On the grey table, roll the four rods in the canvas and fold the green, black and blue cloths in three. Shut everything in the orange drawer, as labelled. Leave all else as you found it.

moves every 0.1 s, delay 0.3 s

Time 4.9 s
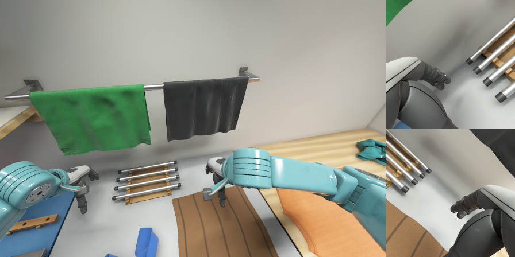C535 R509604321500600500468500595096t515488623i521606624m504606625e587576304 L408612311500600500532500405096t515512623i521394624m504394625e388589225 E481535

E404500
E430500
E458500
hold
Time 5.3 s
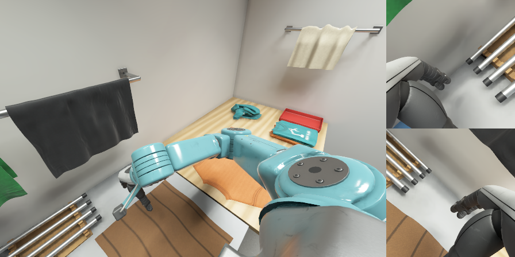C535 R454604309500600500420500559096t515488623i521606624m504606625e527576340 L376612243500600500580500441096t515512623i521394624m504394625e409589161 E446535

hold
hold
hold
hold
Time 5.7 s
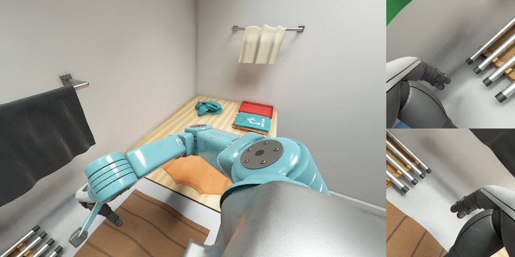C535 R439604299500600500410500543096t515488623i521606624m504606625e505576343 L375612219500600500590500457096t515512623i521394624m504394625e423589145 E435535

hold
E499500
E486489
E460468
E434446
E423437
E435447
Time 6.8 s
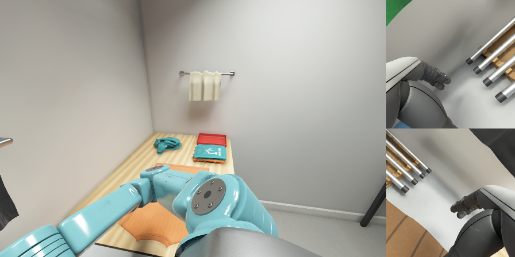C521 R419610275500600500401500513096t515488623i521606624m504606625e469582338 L383618180500600500599500487096t515512623i521394624m504394625e451595124 E417521

hold
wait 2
E504500
E515500
E533500
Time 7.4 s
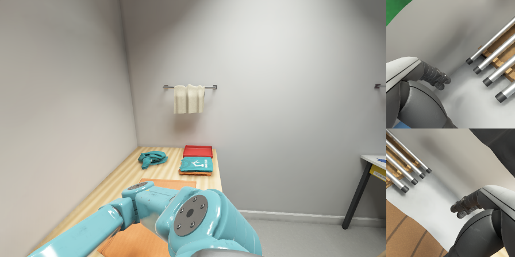C518 R416611270500600500400500507096t515488623i521606624m504606625e463583336 L386619173500600500600500493096t515512623i521394624m504394625e457596121 E414518

E554500
E576500
E598500
E618500
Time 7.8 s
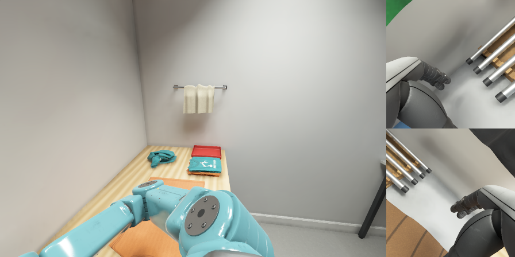C518 R421611277500600500401500516096t515488623i521606624m504606625e472583339 L382619183500600500599500484096t515512623i521394624m504394625e448596125 E419518

E635500
E650500
E662500
E672500
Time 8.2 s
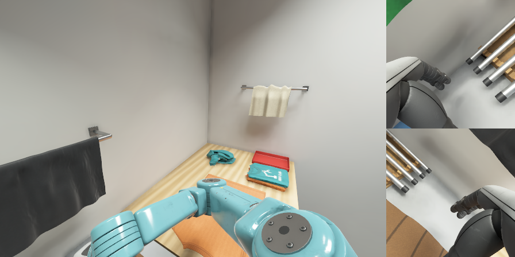C518 R451611306500600500418500557096t515488623i521606624m504606625e524583339 L375619238500600500582500443096t515512623i521394624m504394625e411596157 E444518

E678500
E680500
E680500
E676500
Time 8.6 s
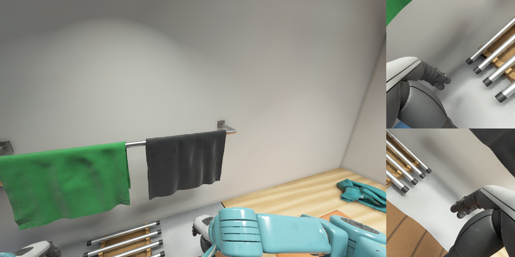C518 R517611318500600500476500597096t515488623i521606624m504606625e594583295 L415619317500600500524500403096t515512623i521394624m504394625e388596233 E486518

E669500
E658500
E644500
E628500
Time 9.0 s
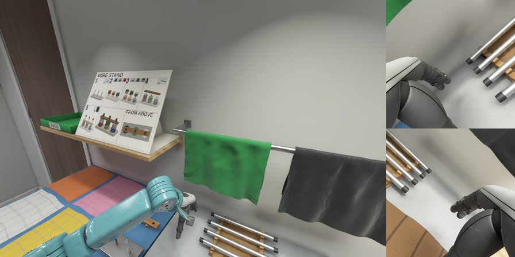C518 R579611278500600500553500585096t515488623i521606624m504606625e616583206 L507619350500600500447500415096t515512623i521394624m504394625e428596311 E532518

E610500
E590500
E568500
E544500
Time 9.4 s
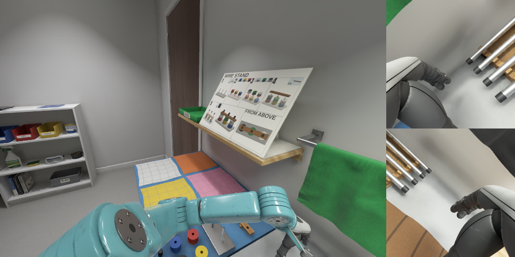C518 R595611220500600500593500537096t515488623i521606624m504606625e582583141 L580619321500600500407500463096t515512623i521394624m504394625e493596337 E568518

hold
hold
hold
hold
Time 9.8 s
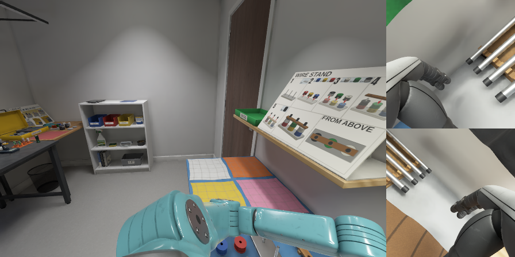C518 R590611193500600500600500509096t515488623i521606624m504606625e555583121 L604619294500600500400500491096t515512623i521394624m504394625e526596334 E585518

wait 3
E495502
E478507
E451516
E420525
E391534
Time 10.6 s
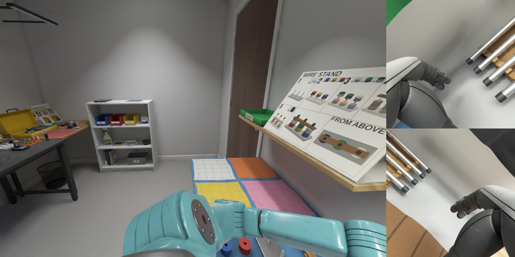C518 R589611192500600500600500507096t515488623i521606624m504606625e553583120 L605619293500600500400500493096t515512623i521394624m504394625e527596334 E586518

E368542
E352547
E345549
E347548
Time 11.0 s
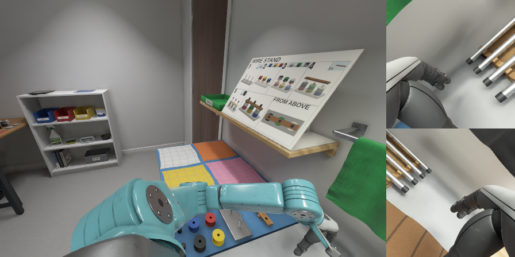C523 R595609220500600500593500536096t515488623i521606624m504606625e582581141 L581616321500600500407500464096t515512623i521394624m504394625e494594337 E568523

E357545
E376539
E403530
E435520
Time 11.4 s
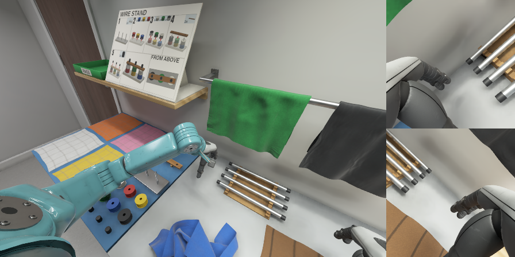C535 R578603281500600500551500586096t515488623i521606624m504606625e616576211 L504611352500600500449500414096t515512623i521394624m504394625e426589310 E530536

hold
hold
hold
hold
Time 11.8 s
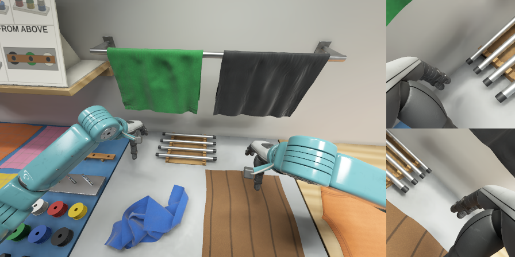C544 R544600312500600500505500600096t515488623i521606624m504606625e610572268 L446608341500600500495500400096t515512623i521394624m504394625e395585269 E503544

hold
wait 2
B498500500
B492500500
B482500500
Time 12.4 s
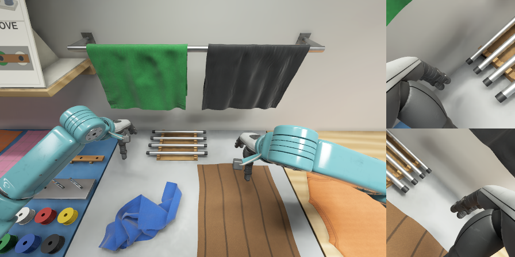C545 R539600315500600500500500600096t515488623i521606624m504606625e608572273 L440608338500600500500500400096t515512623i521394624m504394625e394585264 E500545

B472500500
B463500500
B455500501
B448500501
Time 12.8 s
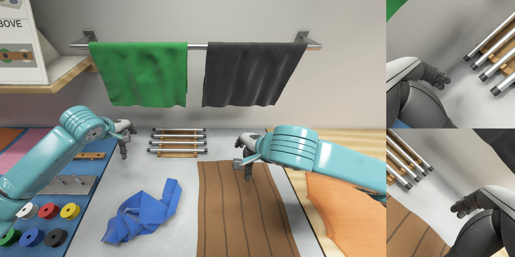C545 R539600314500600500500500600096t515488623i521606624m504606625e608572275 L440608338500600500500500400096t515512623i521394624m504394625e394585265 E500545

B443500500
B439500500
B436500501
B434500501
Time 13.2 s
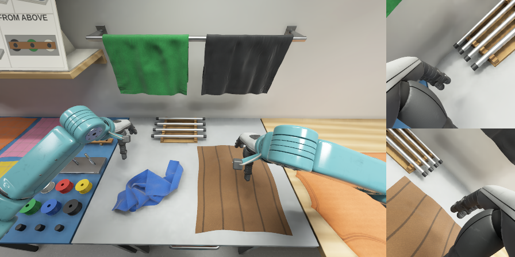C545 R539600315500600500500500600096t515488623i521606624m504606625e608572277 L440608338500600500500500400096t515512623i521394624m504394625e394585267 E500545

B434500500
B435500500
B438500501
B443500501
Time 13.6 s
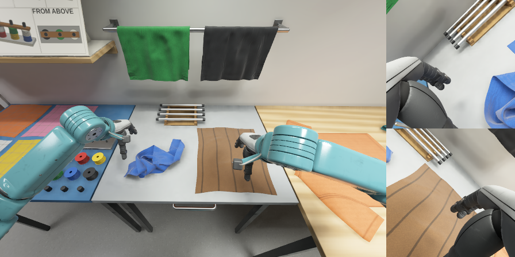C545 R539600315500600500500500600096t515488623i521606624m504606625e608572277 L440608338500600500500500400096t515512623i521394624m504394625e394585267 E500545

B449500500
B456500500
B464500500
B473500500
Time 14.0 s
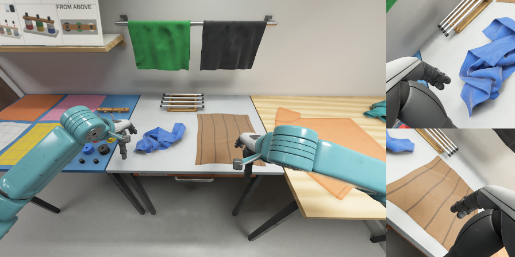C545 R539600315500600500500500600096t515488623i521606624m504606625e608572277 L440608338500600500500500400096t515512623i521394624m504394625e394585267 E500545

B482500500
B491500500
hold
hold
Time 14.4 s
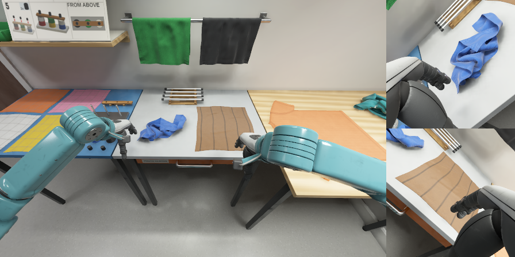C545 R539600315500600500500500600096t515488623i521606624m504606625e608572275 L440607339500600500500500400096t515512623i521394624m504394625e394585265 E500545

hold
hold
hold
hold
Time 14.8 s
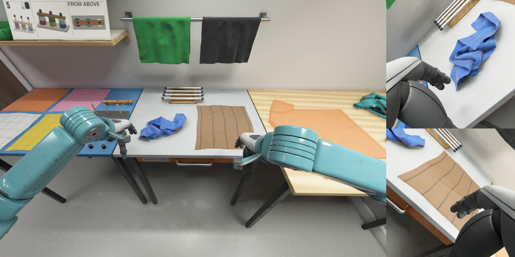C545 R539600315500600500500500600096t515488623i521606624m504606625e608572273 L440608338500600500500500400096t515512623i521394624m504394625e394585263 E500545

R497502498499500502500
R493503496497501506500
R489504493496502510500e503499497
R486506490494503513500e505497497
R482506486491504516500e506499495
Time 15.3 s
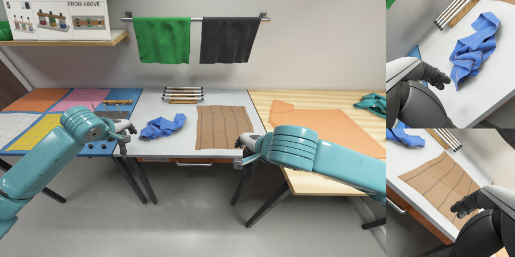C545 R539600314499600499500501600096t515488623i521606624m504606625e608572273 L440608338500600500500500400096t515512623i521394624m504394625e394585264 E500545

R478506483488505520500e506500494
R475504480485507523500e507500492
R473501476482509526500e508500491
R472496474478512528500e509499490
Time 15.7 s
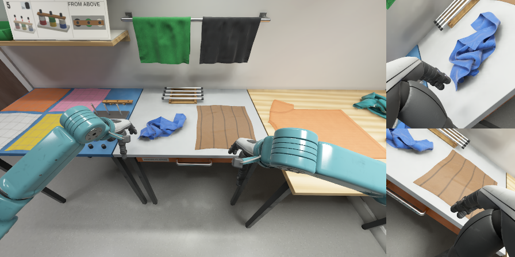C545 R532602310480598490504510599096t515488623i521606624m504606625e610572272 L440608338500600500500500400096t515512623i521394624m504394625e394585264 E500545

R472492472473515530500e509499489
R472486472469517532500e510499487
R473479474464520532500e510498488
R476472479458523533500e510497488
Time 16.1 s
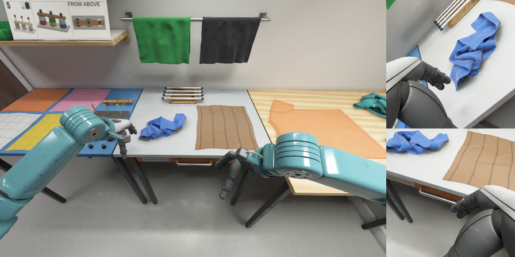C545 R519602299444578472508538592096t515488623i521606624m504606625e613572268 L440608338500600500500500400096t515512623i521394624m504394625e394585264 E500545

R481467486453525533500e511497486
R487464494449527533500e511497485
R494463503445528532500e511496485
R500464514441528533500e509497486
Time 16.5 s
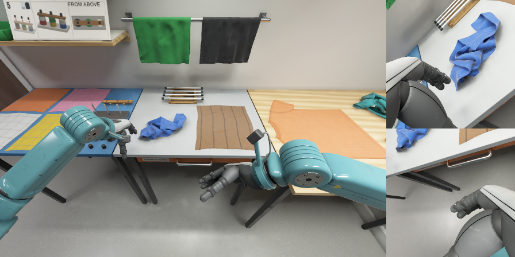C545 R506591288408524468502582557096t515488623i521606624m504606625e617571263 L440608338500600500500500400096t515512623i521394624m504394625e394585264 E500545

R500464528440526536500e502504492
R494461543442524541500e488518503
R491461556445522546500e474531512
R495469562447520548500e466535514
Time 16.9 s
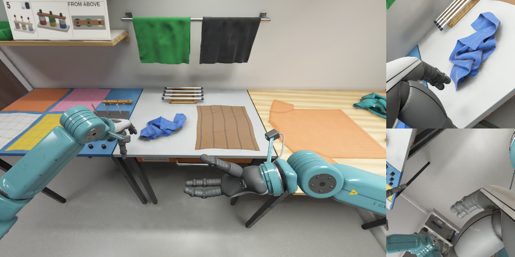C545 R502573291407467514465593486096t515488623i521606624m504606625e621570257 L440608338500600500500500400096t515512623i521394624m504394625e394585264 E500545

R502479561451518547500e465532513
R509489555456518542500e467525512
R513498549461518538500e470519511
R513509543463517535500e471515511
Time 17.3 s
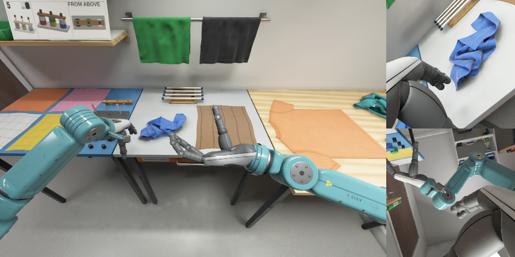C545 R502557315450457576413520454096t515488623i521606624m504606625e612580261 L440608338500600500500500400096t515512623i521394624m504394625e394585263 E500545

R512517536465517533500e472513511
R510524530465517530500e472512510
R507530522466516528500e472510509
R504534515468515525500e473509508
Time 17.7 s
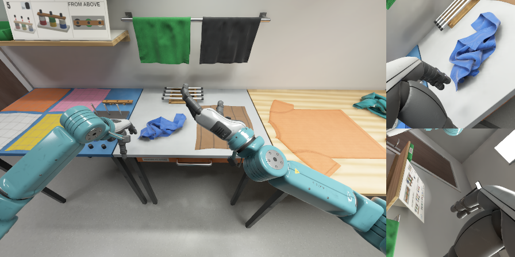C545 R508557338489496599416447489096t515488623i521606624m504606625e599589266 L440608338500600500500500400096t515512623i521394624m504394625e394585264 E500545

R501535508470515522500e474507507
R499535501472514519500e475506506
R497533495474513516500e477505505
R495531492476512514500e478504505
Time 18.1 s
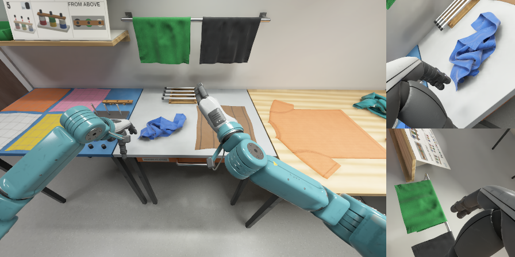C545 R513572348504544589448424540096t515488623i521606624m504606625e588593270 L440608338500600500500500400096t515512623i521394624m504394625e394585264 E500545

R495527490478512511500e480502505
R495523488481510509500e483501504
R495519487483508507500e485501503
R496516488486507505500e487501502
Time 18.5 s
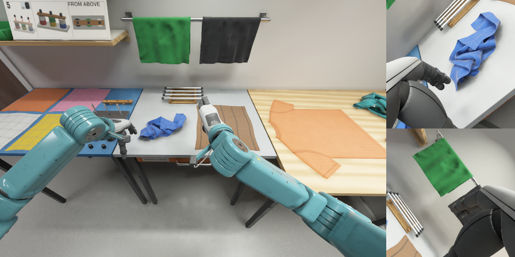C545 R511588346503577564478438575096t515488623i521606624m504606625e578595272 L440608338500600500500500400096t515512623i521394624m504394625e394585264 E500545

R496512490489506504500e489500502
R497508492492504503500e492500502
R498505495495503501500e495500501
R499503498497501500500
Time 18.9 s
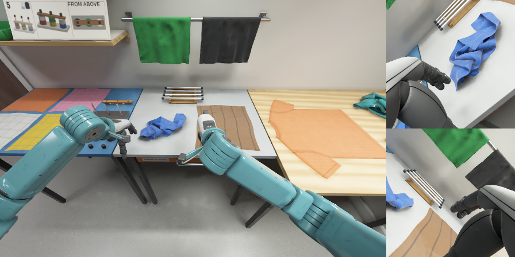C545 R509597340501591542495458591096t515488623i521606624m504606625e572596273 L440608338500600500500500400096t515512623i521394624m504394625e394585264 E500545

hold
R500500500500500500500
hold
hold
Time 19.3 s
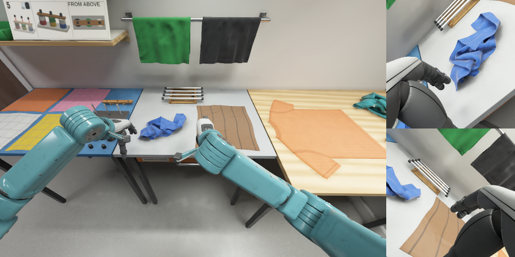C545 R508600337500594534501466594096t515488623i521606624m504606625e570596273 L440608338500600500500500400096t515512623i521394624m504394625e394585264 E500545

B503500500
B509501500
B519503500
B530504500
B540505500
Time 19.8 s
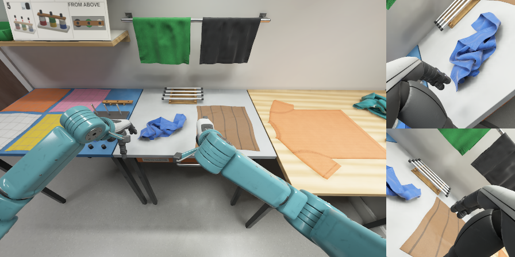C545 R508600337500594534501466594096t515488623i521606624m504606625e569596273 L440607339500600500500500400096t515512623i521394624m504394625e394585263 E500545

B548506500
B555508500
B560508500
B562508500
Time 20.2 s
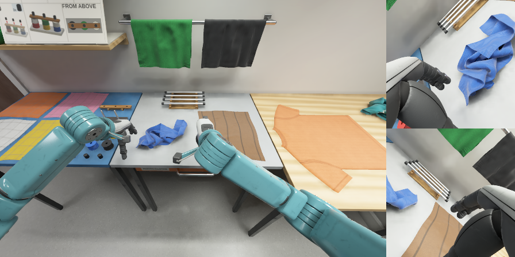C545 R508600337500594534501466594096t515488623i521606624m504606625e570596271 L440608338500600500500500400096t515512623i521394624m504394625e394585261 E500545

B563508500
B563509500
B562509501
R500500500 B557508501
